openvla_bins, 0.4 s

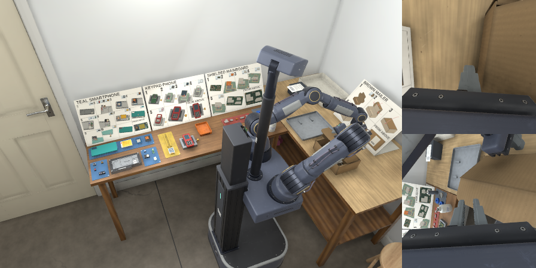R 746 -1 1688, -2 -2 100, 52 85 3, 16. L 912 74 1848, 7 82 57, -94 25 -24, 0. Base. Camera 1423, -1 -71 -70

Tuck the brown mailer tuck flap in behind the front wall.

128 131 131 128 129 127 36 128 128 128 128 128 128 0 128 128 128
